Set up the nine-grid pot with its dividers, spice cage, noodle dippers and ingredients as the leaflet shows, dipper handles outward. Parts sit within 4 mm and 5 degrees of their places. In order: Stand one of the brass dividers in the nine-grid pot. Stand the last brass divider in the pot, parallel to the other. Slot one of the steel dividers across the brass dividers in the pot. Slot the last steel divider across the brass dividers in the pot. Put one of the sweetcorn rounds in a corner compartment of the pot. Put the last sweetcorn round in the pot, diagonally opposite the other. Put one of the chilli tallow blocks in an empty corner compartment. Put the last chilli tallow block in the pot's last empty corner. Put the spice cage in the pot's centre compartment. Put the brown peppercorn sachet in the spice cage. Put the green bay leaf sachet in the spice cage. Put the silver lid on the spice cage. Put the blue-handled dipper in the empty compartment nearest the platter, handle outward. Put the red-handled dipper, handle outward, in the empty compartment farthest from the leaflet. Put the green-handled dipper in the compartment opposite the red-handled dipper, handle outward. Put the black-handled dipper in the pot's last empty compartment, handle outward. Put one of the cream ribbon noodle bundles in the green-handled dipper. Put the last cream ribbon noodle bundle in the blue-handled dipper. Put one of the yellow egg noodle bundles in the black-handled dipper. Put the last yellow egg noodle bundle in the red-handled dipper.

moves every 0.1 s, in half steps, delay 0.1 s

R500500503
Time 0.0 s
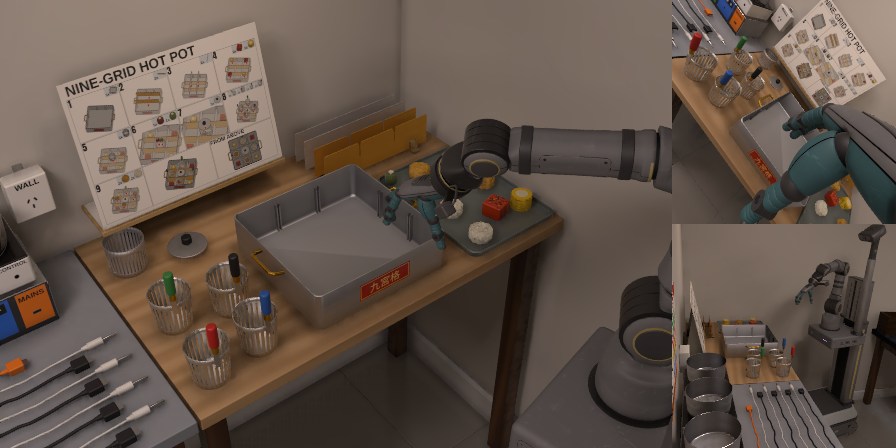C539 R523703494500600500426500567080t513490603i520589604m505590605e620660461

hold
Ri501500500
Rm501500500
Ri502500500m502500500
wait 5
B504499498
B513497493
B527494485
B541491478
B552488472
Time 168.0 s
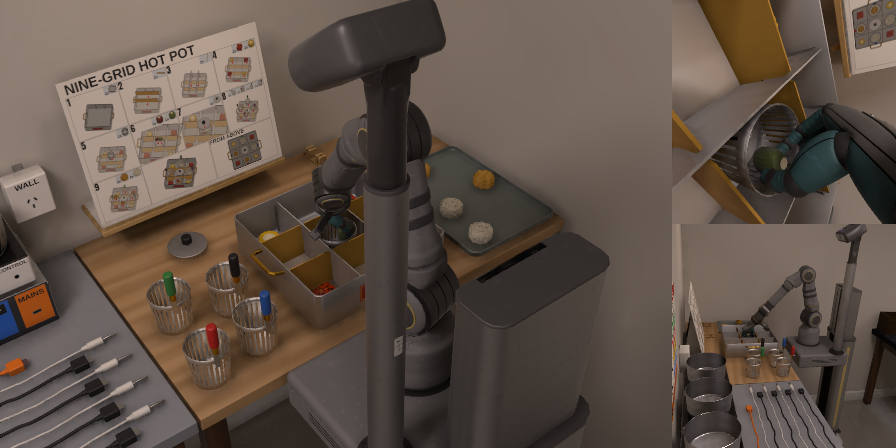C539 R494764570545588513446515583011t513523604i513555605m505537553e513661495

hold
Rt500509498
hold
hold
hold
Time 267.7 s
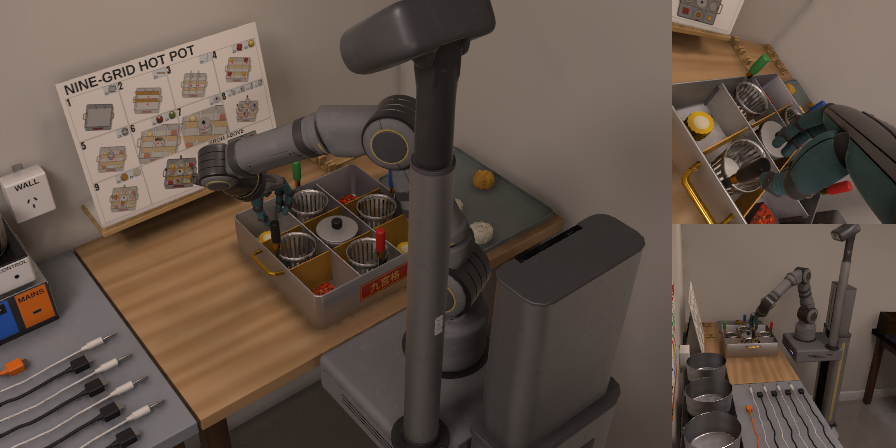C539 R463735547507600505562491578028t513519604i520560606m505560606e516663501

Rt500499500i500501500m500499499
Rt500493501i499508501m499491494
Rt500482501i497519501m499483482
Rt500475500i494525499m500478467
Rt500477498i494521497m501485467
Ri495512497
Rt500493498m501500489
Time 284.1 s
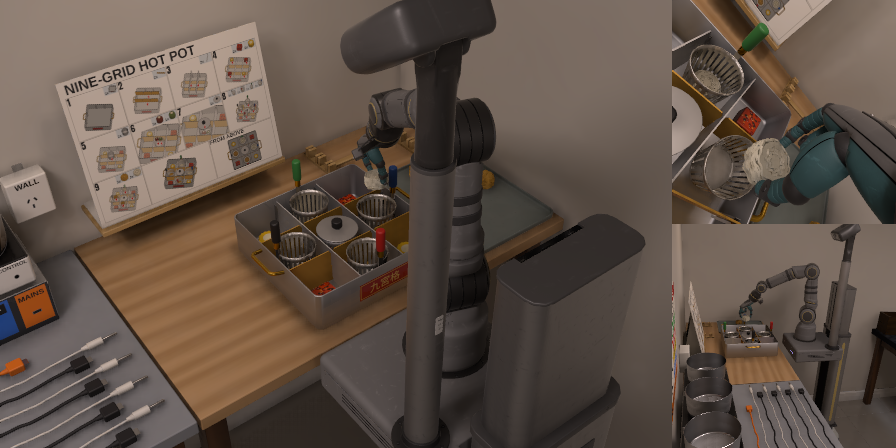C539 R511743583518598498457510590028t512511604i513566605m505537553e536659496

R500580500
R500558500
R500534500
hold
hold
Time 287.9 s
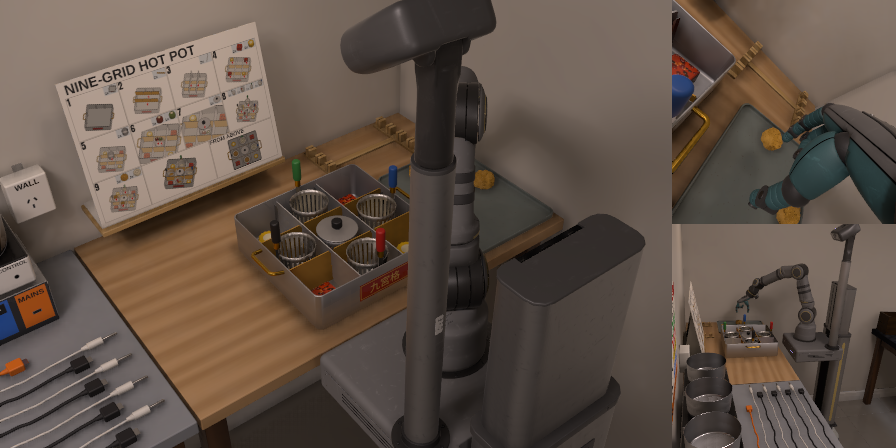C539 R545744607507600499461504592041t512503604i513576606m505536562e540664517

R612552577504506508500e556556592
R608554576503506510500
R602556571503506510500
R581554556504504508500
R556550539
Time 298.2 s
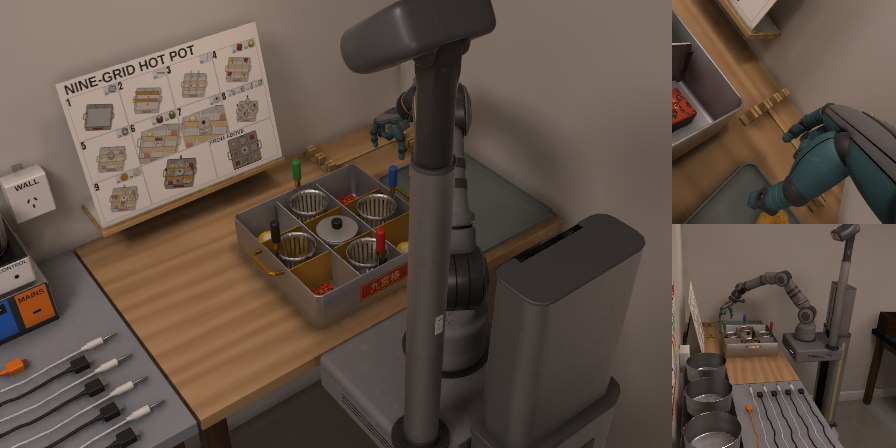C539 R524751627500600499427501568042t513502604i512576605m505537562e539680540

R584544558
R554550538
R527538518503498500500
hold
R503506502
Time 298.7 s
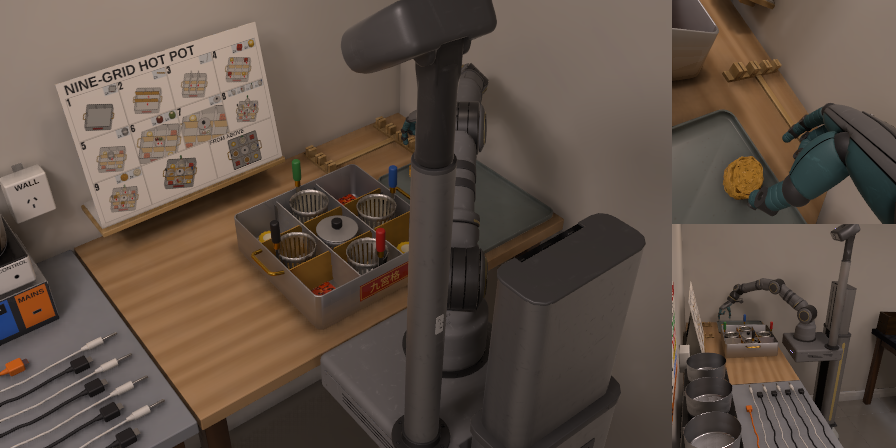C539 R538759636499600500423499564042t513502604i512576605m505537562e546692548

hold
hold
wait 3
R498498499
hold
hold
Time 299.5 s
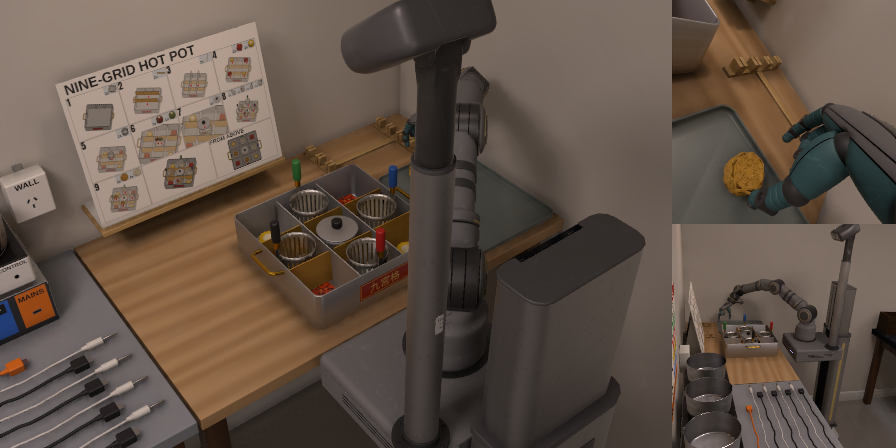C539 R538760636499600501423499564042t513502604i512576605m505537562e546692548

R498500499
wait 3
R500516500
R500534500
R500552500
R500558500t500503500i500497500
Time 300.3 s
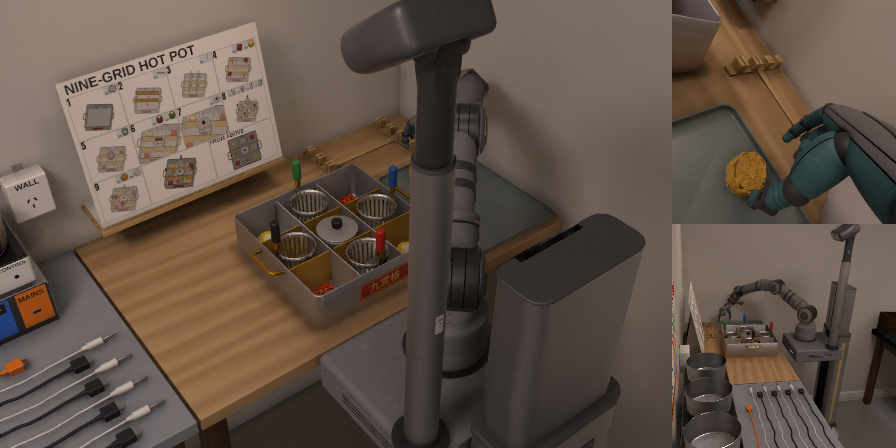C539 R538763636499600501423499564042t513502604i512576605m505537562e546693548

R500550500t500505500i500495500
R500540500i500495500
R500524500t500504500i500495500
Rt500504500i500495500
Rt500504500i500495500
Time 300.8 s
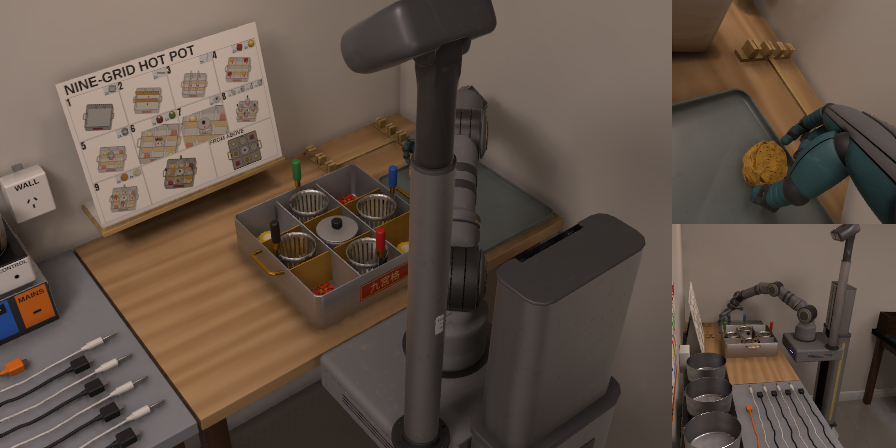C539 R538771636499600501423499564034t513507604i512570605m505537562e547696550

Rt500504500i500495500
Rt500499500i500499500
Rt500503500i500496500
Rt500508500i501492500m500500497
Ri501492499
R500486500t500510499i501491499
R500464500t501510499m500500497
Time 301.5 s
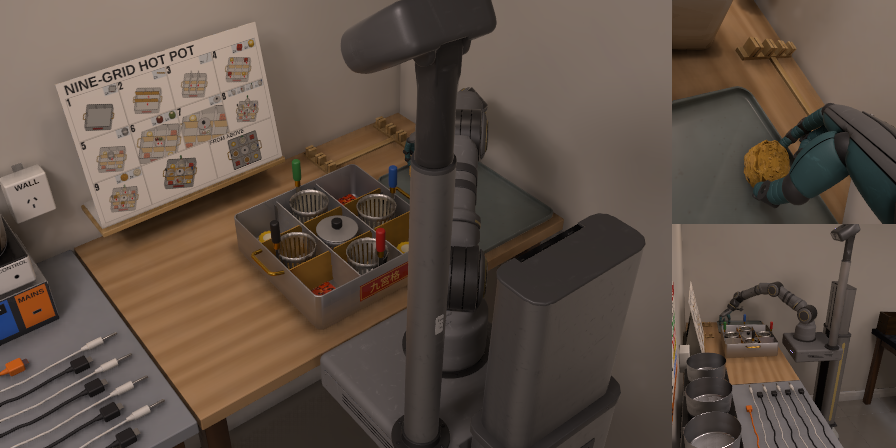C539 R538771636499600501423499564029t513509605i513566605m505537560e547696550

R497430498
R490400493m500500497
R473386482500494500500m500500497
R450394463498482499500
R425420444498472499500
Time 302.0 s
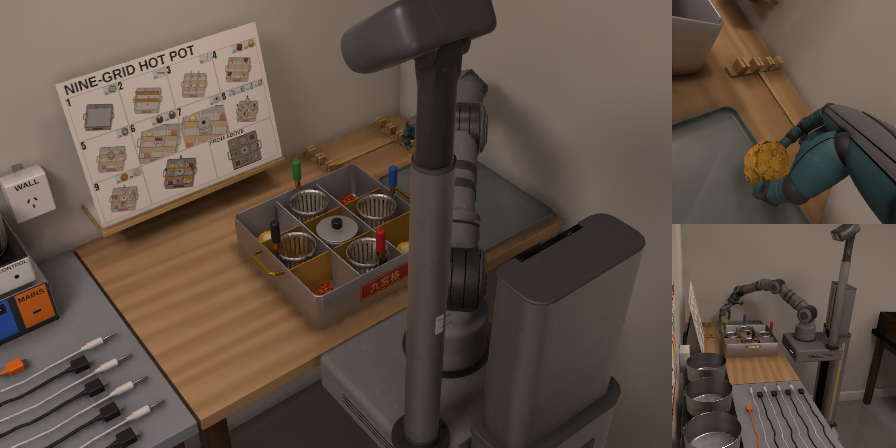C539 R536756635500600501422499563029t513510604i513566605m505537556e544688545

R406448429497464498500m500500498
R393468420497458498500
R389480414498456496500
R391484408498456496500
R397486400498456496500
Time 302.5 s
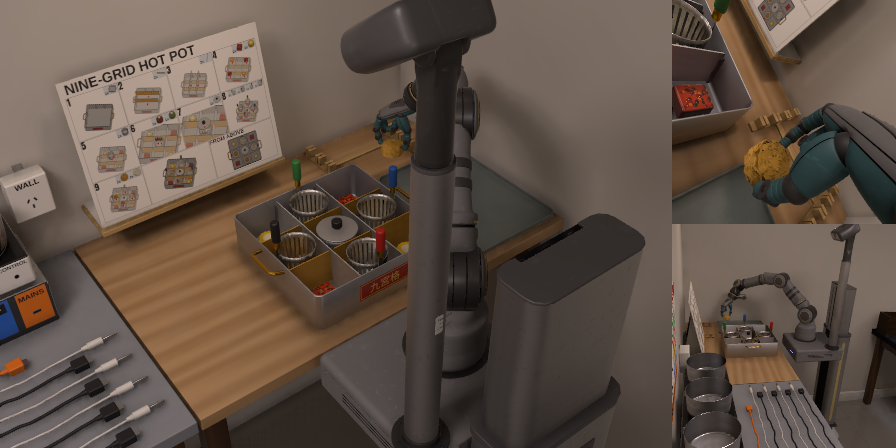C539 R517747620501600500409501541029t513510604i513566605m505537553e538677536

R409484392497454498500
R422484381497452498500
R440484373498450496500
R458484366498450496500
R479486362499452494500
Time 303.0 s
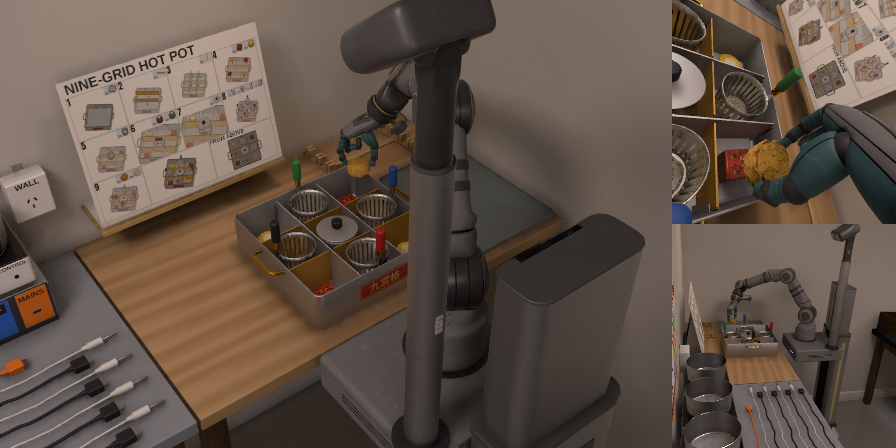C539 R500744598504600500401504510029t513510604i513566605m505537553e535668524

R496486359498454496500
R511486358498456496500
R523486360498456496500
R528490363499454494500
R529496372499452494500
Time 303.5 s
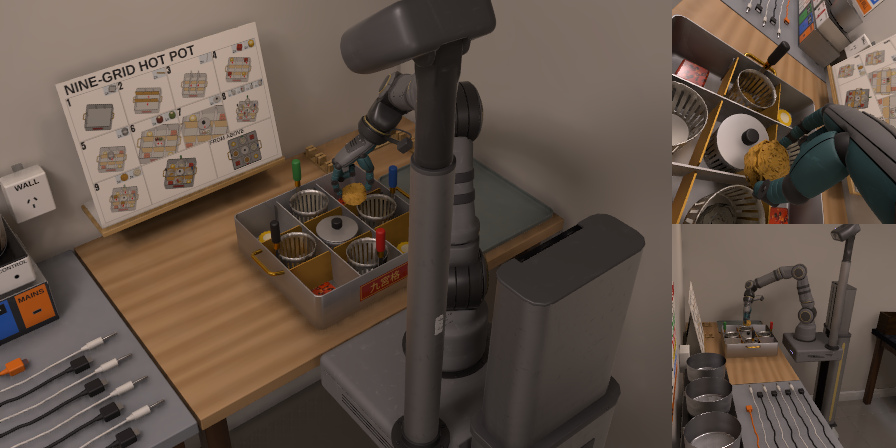C539 R501741570507600503403507479029t513510604i513566605m505537553e536660505

R527514388498458496500
R521538408498470496500
R516560435
R510576460
R506574479
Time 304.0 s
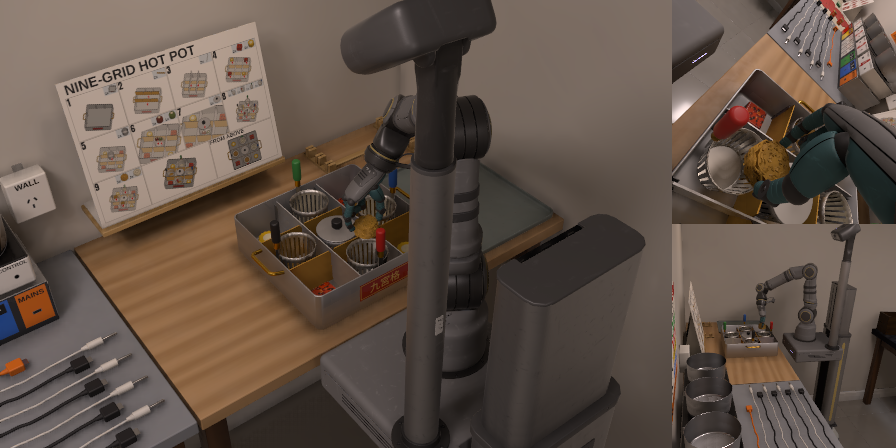C539 R505747550509600505410510457029t513510604i513566605m505537553e536659495

R502562491
R502542497
hold
hold
hold
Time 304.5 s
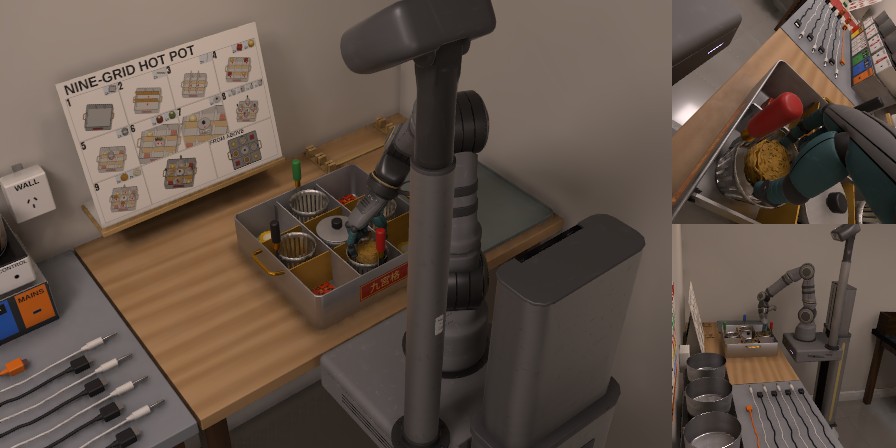C539 R506757548509600504410510457029t513510604i513566605m505537553e536659500

R499500502
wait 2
R502498504
R504498505t500507499i501493499m500501499
Rt500502500i500498500m500501500
Rt500499500i500501500m500499500
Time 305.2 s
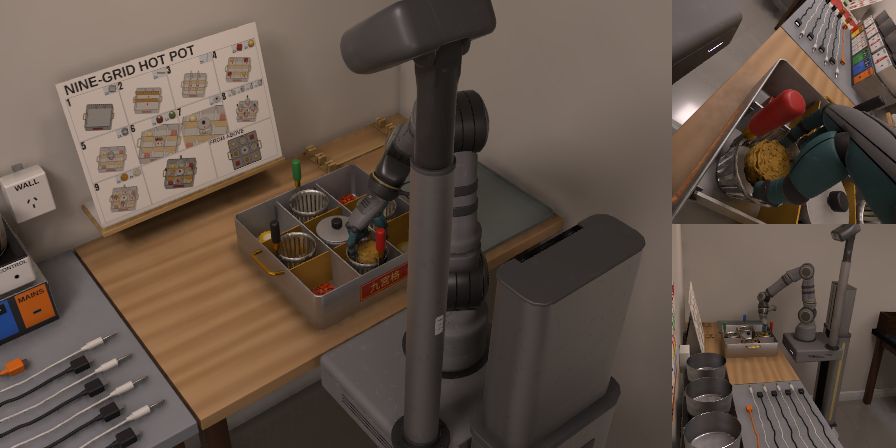C539 R506757548509600504410510457030t513509604i513566605m505538553e536659500

Rt500499500i500501500m500499501
Rt500498500i500501500
Ri500501500
hold
hold
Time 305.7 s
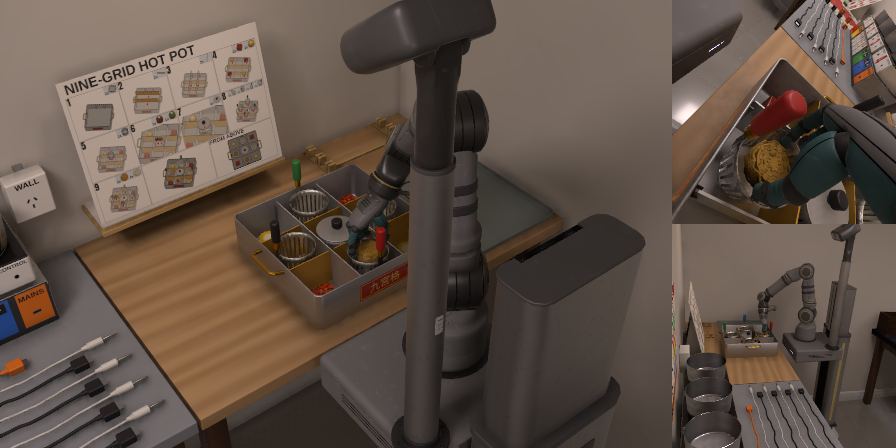C539 R506757548509600504410510457032t513508604i512568605m505537554e536659500

hold
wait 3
R500500503
Rt500498500
hold
hold
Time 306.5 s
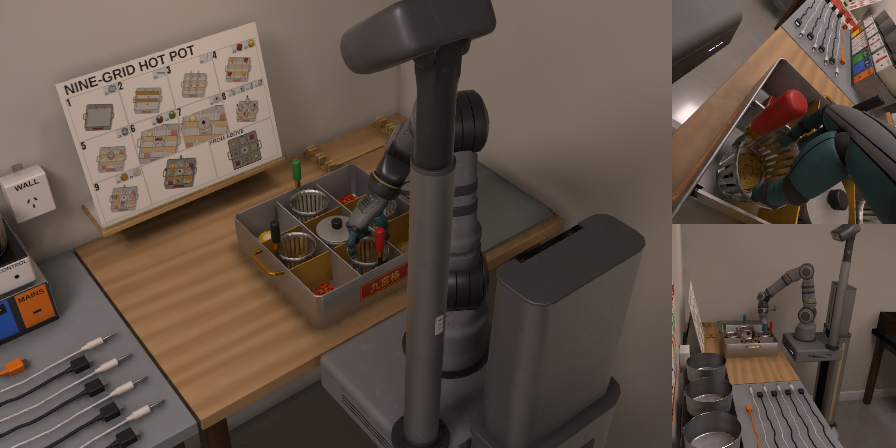C539 R506757548509600504410510457033t513507604i512569605m505537554e536659500

hold
hold
R499496502
R496474505
R491450508500498500500
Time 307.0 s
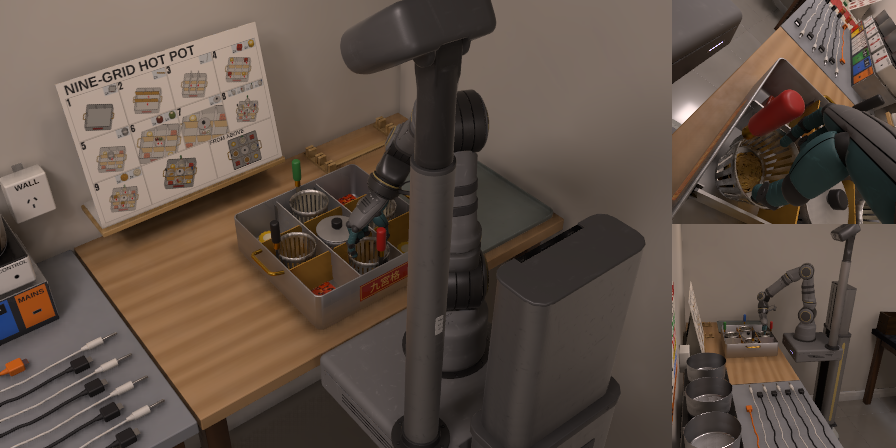C539 R506756548509600504410510457033t513507604i512569605m505537554e536659500

R479436514502490497500t500501500i500501500m500500502
R467434520506478492500t500502500m500500505
R458438526511468486500m500500505
R454444531513460482500t500502500m500500505
R448444533514456481500m500500504
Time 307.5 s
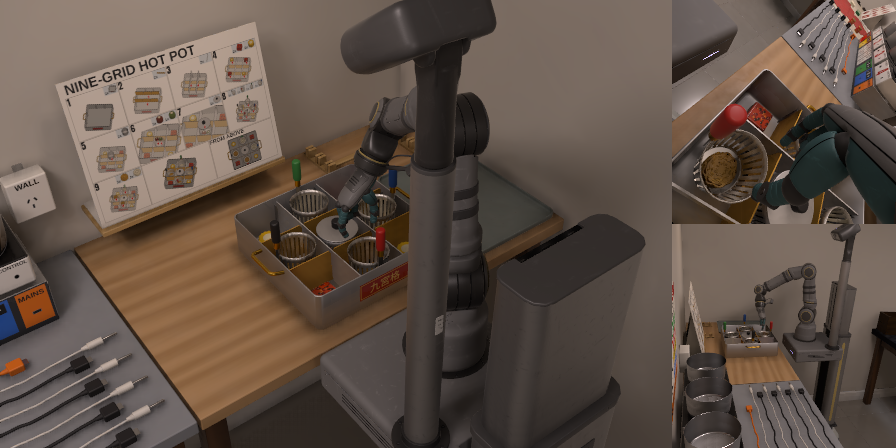C539 R500744552514598510418517445032t513508604i512569605m505536559e535659498

R444444535514454481500m500500503
R441442538517454480500m500500502
R440442540519456482500
R440440540521456486500
R441440538521456486500
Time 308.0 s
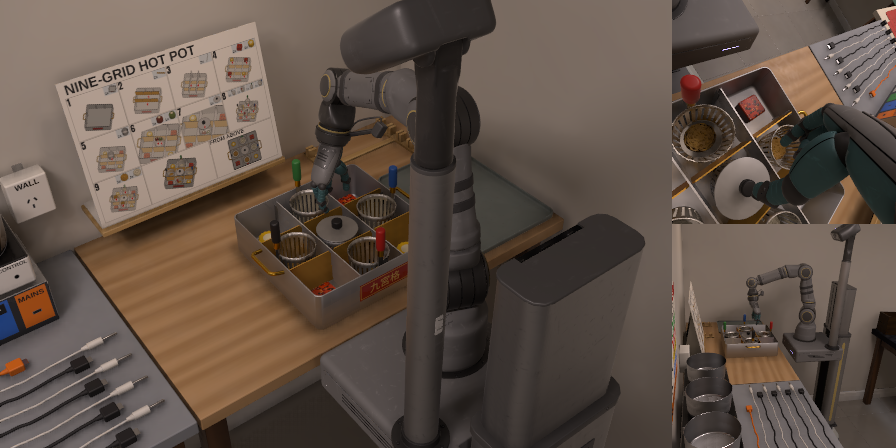C539 R489732560521594527442534426031t513509604i512569605m505536562e532660504

R441442538521454488500
R444446535521456488500
R452454531517462490500
R462464524514472491500
R478476516509482494500
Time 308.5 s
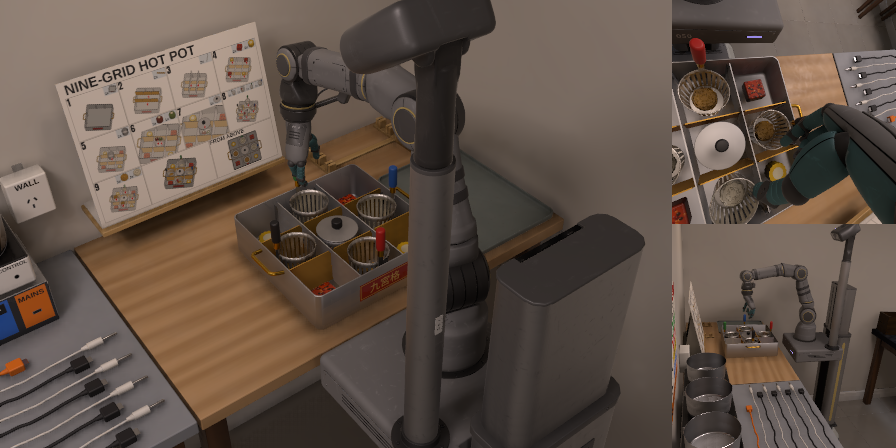C539 R478722567518588544468548418031t513509604i512569605m505536562e527663511

hold
hold
hold
hold
R512506507498514506500t499495500i500506500
R526512512496528512500t499489500i500511500
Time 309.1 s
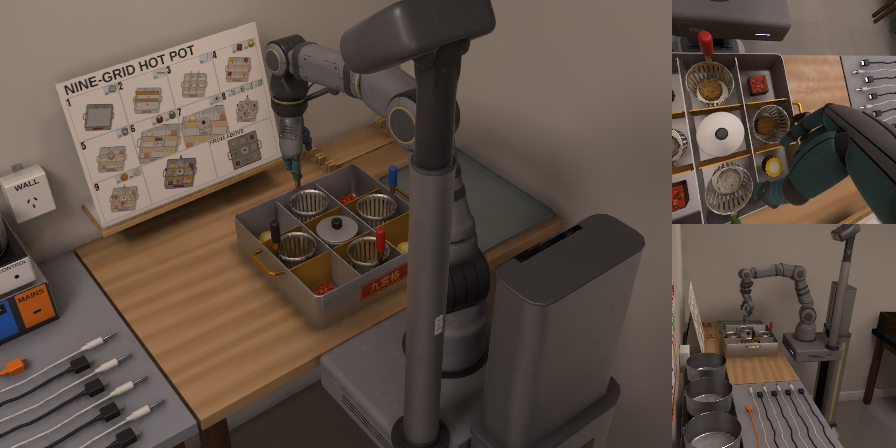C539 R477720568517587547471550418032t513509604i512569605m505536562e526663511

R544520521492548521500t500484500i501515500
R557524528488562526500t500485498i500514498
R566528532487570530500t501490498
R569530534486574532500i500504499
R572532534490576533500
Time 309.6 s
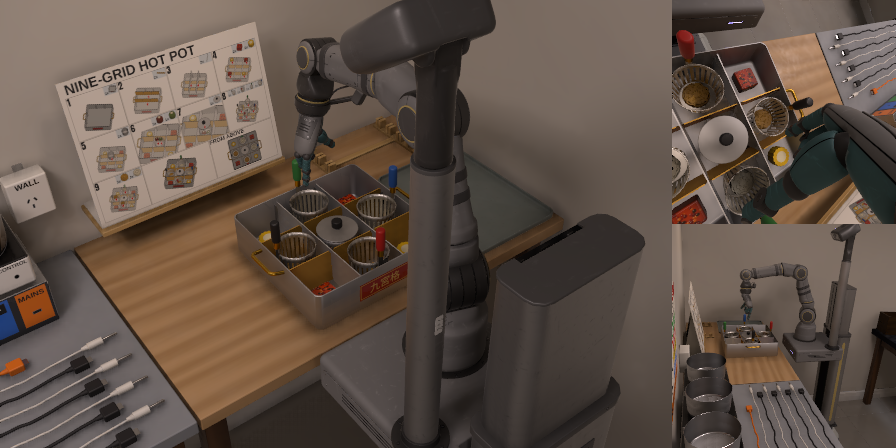C539 R486725572518592535437538432058t513490603i513586605m505536562e531662509

R572532534495578534500
R573532532499578534500
R572532531506576535500
R566534529509576534500
R559534524510576533500
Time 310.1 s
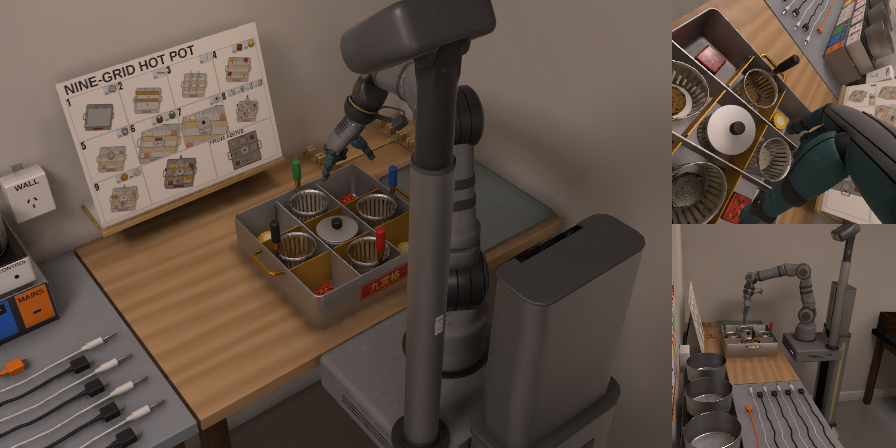C539 R500731578511596525405518475061t513489603i513589604m505536562e536660502

R553538522508568529500
R548544519508556523500
R538556516505536516500
R530564513
R518560509
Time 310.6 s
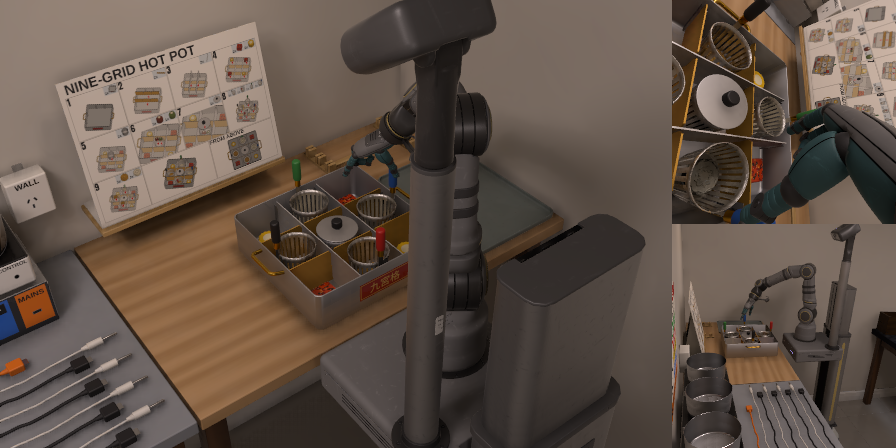C539 R510740582504596527401500515061t513489603i513589604m505536562e537659500

R511548506
R503530502
hold
hold
hold
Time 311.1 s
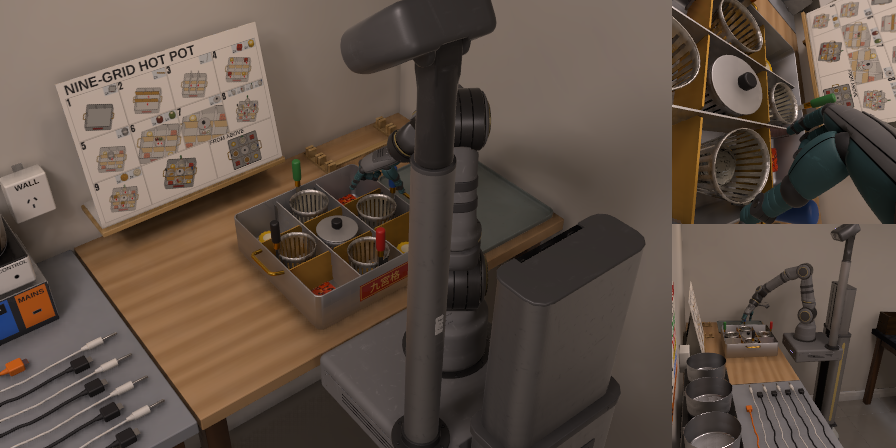C539 R511748583504596527401500516061t513489603i513589604m505536562e537660503

hold
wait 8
R500514500
R500530500
R500544500
R500548500
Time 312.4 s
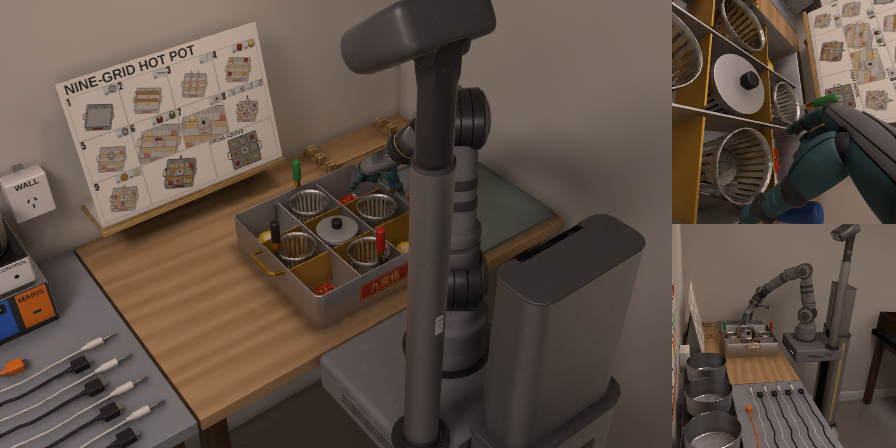C539 R511750583504596527401500516061t513489603i513589604m505536562e537660505

R500542500
R500532500t500508502i500493502
R500520500t500511502i500491502
R500510500i500492501
Rt500504500
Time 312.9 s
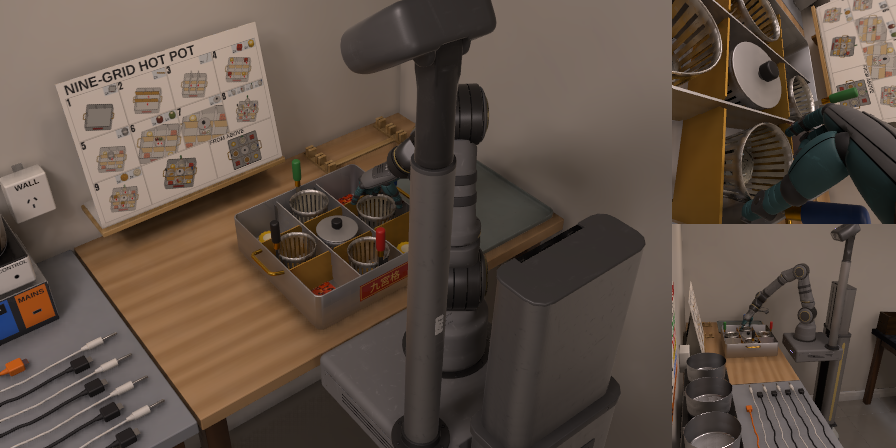C539 R511757583504596527401500516052t513495604i513583605m505536562e538661509

Rt500504501i500496501
Rt500508501i500492502m500500498
Rt500508502m500500497
Rt500510501i500491501
Rm500500497
Rm500500497
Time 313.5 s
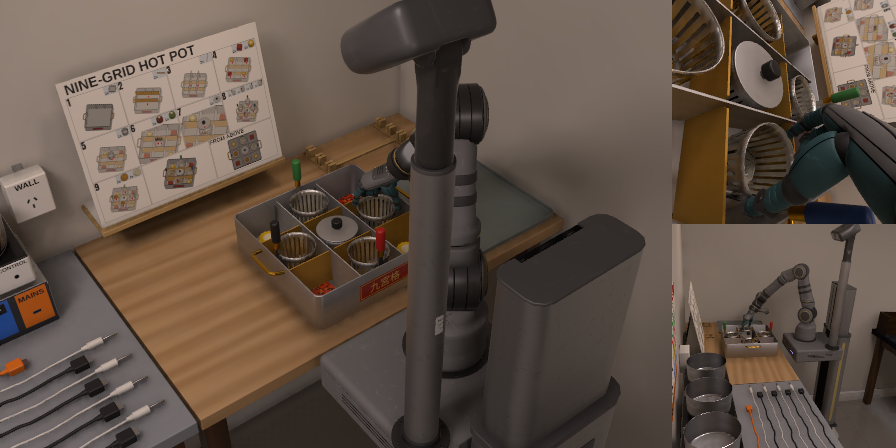C539 R511758583504596527401500516051t513496604i512583605m505536558e538661509

Rt501509501
hold
R501500498500498500500m500500498
R501500496500496500500
R502500494
R501500496500496500500i501491502m500501499
hold
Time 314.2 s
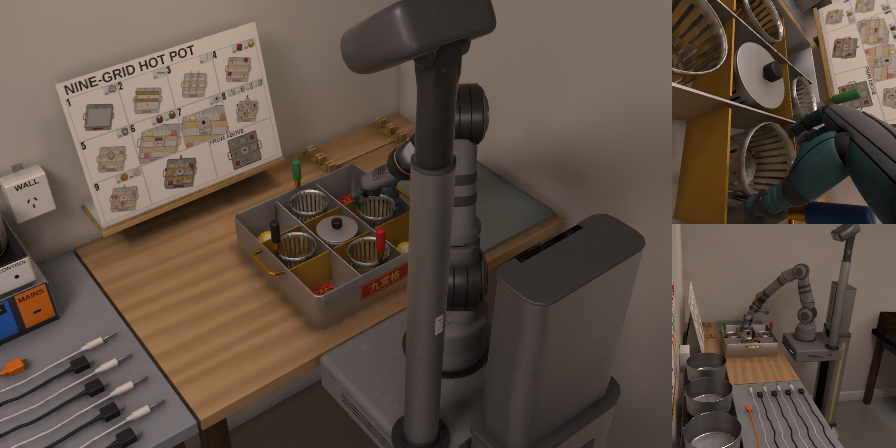C539 R511758582504596527401500515051t513496604i512583605m505537555e538661509

hold
R500500500
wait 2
Rt500504501i500495501
R500500500t500499500i500499500
Ri500501500
Rt500499500i500502500
R500500500498500499500t500498500i500502500
Rt500497500i500502500
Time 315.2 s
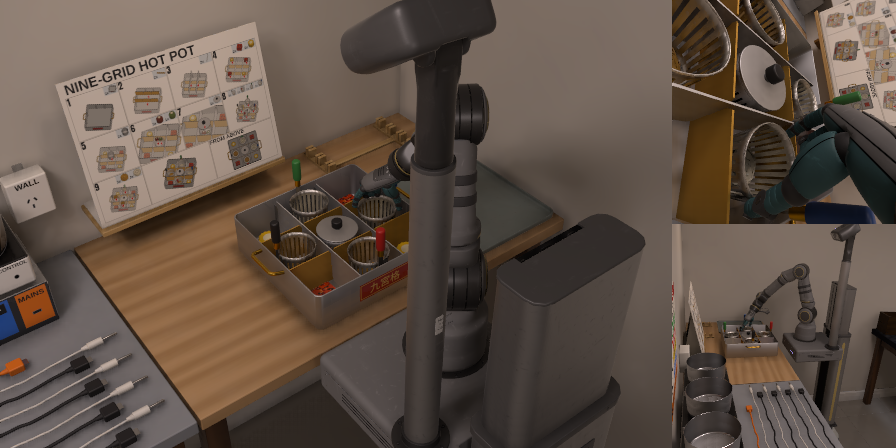C539 R511758582503596528401500514054t513494604i512585605m505537555e538661509

Rt500495499i500504499m500499503
Rm500500505
Rm500499506
Rm500500505
hold
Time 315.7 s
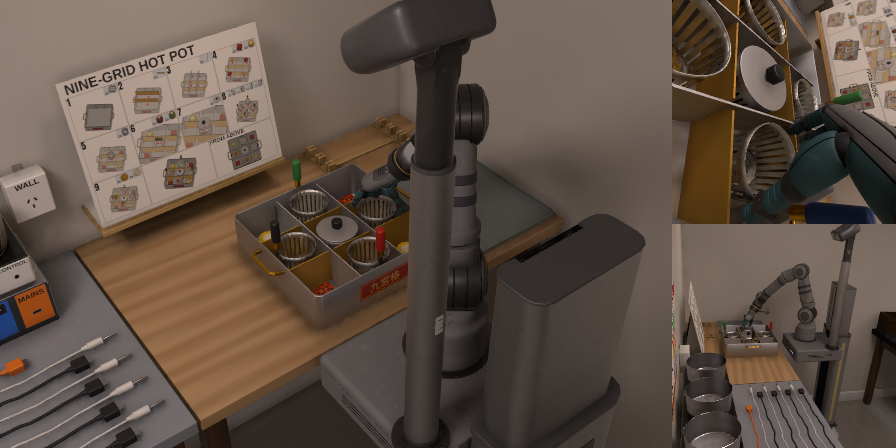C539 R511758582504596527401500514061t513489603i512589604m505537560e538661509

Ri501500500
R500488497m500500501
R498468489
R496454479497488498500
R496450469490468497500
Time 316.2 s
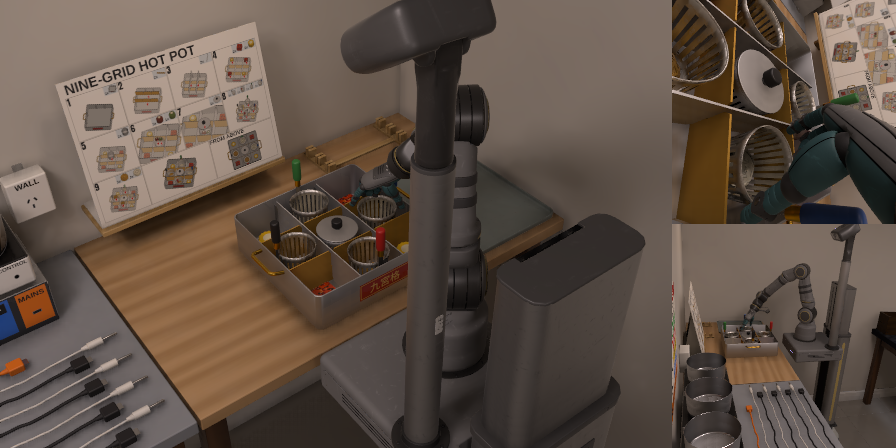C539 R511754580504596527401500513061t513489603i513589604m505536562e537660505

R495458464481448496500
R494468461475432494500
R494472458470424493500
R492474454470420493500
R493474450470418490500
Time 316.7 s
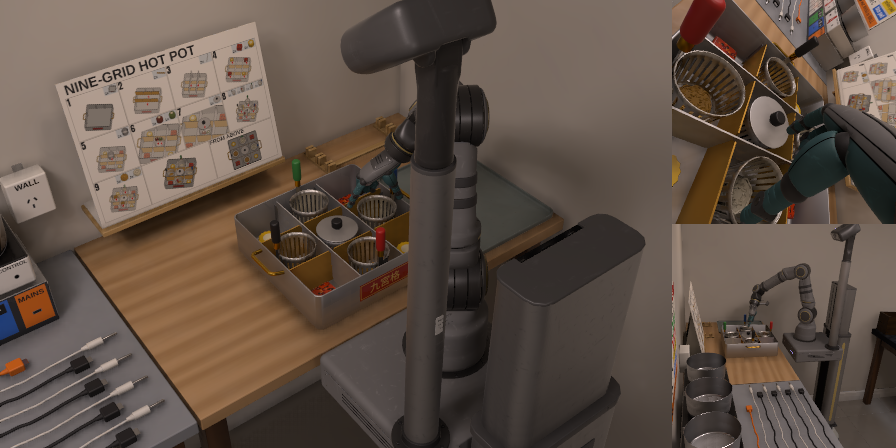C539 R510747572499599513405503470061t513489603i513589604m505536562e537661509

R491472446471418488500
R489472444475418484500
R488474443477418480500
R486476445481416476500
R486480449482416474500
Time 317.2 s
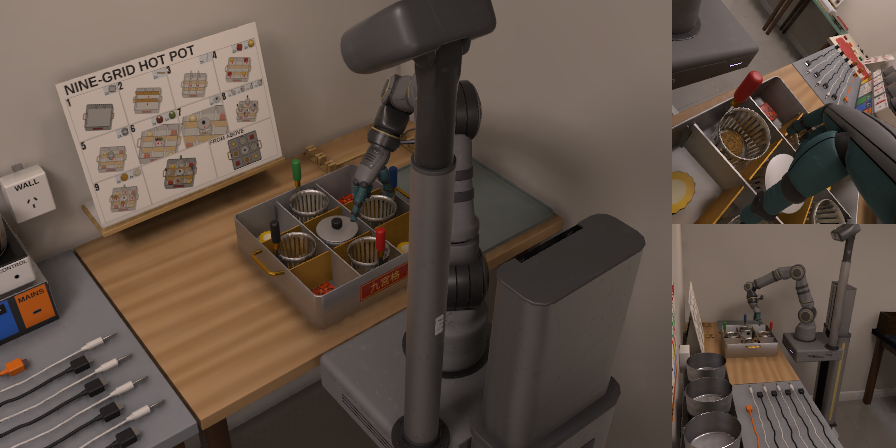C539 R508742560508600497436503423061t513489603i513589604m505536562e534663514

R486486455482418474500
R488494459482420474500
R490508463487434478500
R492528461491458486500
R494540468
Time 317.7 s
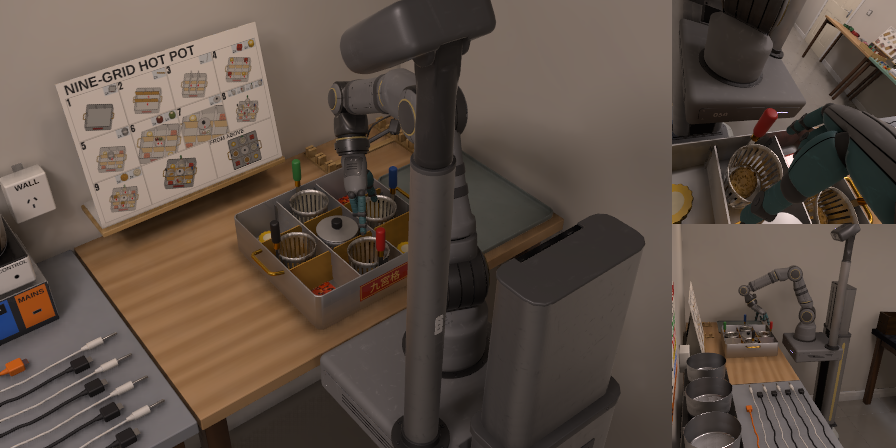C539 R506741551526597496482501402061t513489603i513589604m505536562e529665517

R497544478
R498534489
R500520497500500500500
R500508500
hold
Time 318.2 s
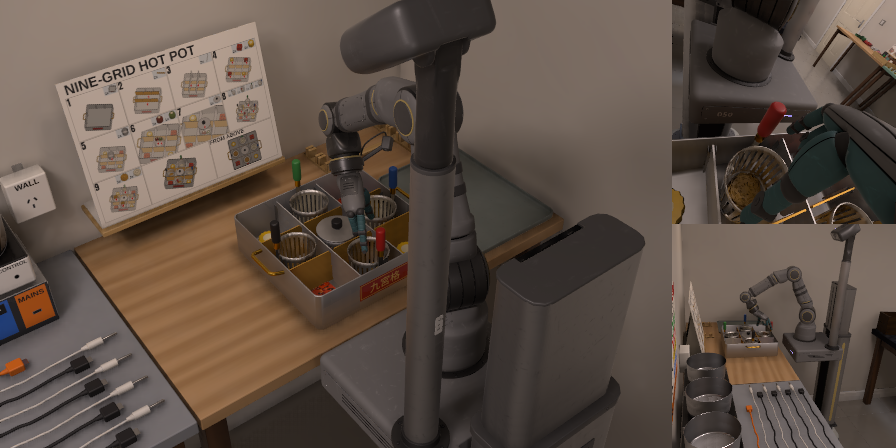C539 R506748548527596496484500401061t513489603i513589604m505536562e528665518

hold
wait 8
R500516503
R499530504
R499544504
R500548503
